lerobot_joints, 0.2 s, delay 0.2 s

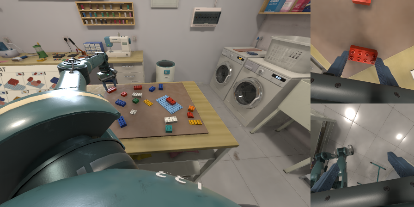R joints 28 105 -9 120 -68 101 -153, 301 -413 229, 0 0 -100, 0 -100 0, 110. L joints 83 78 -94 31 98 -83 -132, 322 759 45, -1 0 -100, -100 -8 1, 62. Torso joints 403. Base. Head 45 41. Camera 89 60 459, 53 53 -66, 71 -71 0
{"right_j1.pos": 28.4, "right_j2.pos": 104.8, "right_j3.pos": -8.8, "right_j4.pos": 119.6, "right_j5.pos": -68.3, "right_j6.pos": 100.6, "right_j7.pos": -153.1, "right_grip.pos": 100, "left_j1.pos": 82.7, "left_j2.pos": 77.6, "left_j3.pos": -93.7, "left_j4.pos": 31.1, "left_j5.pos": 98.0, "left_j6.pos": -83.4, "left_j7.pos": -132.5, "left_grip.pos": 56, "t1.pos": 403.3, "forward.pos": 0.0, "left.pos": 0.0, "turn_left.pos": 0.0, "pan.pos": 44.9, "tilt.pos": 41.2}

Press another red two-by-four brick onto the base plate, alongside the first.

{"right_j1.pos": 28.4, "right_j2.pos": 104.8, "right_j3.pos": -8.8, "right_j4.pos": 119.6, "right_j5.pos": -68.3, "right_j6.pos": 100.6, "right_j7.pos": -153.1, "right_grip.pos": 100, "left_j1.pos": 81.9, "left_j2.pos": 77.4, "left_j3.pos": -93.7, "left_j4.pos": 30.8, "left_j5.pos": 98.6, "left_j6.pos": -82.8, "left_j7.pos": -132.7, "left_grip.pos": 56, "t1.pos": 403.3, "forward.pos": -0.1, "left.pos": 0.0, "turn_left.pos": 0.0, "pan.pos": 44.9, "tilt.pos": 41.2}
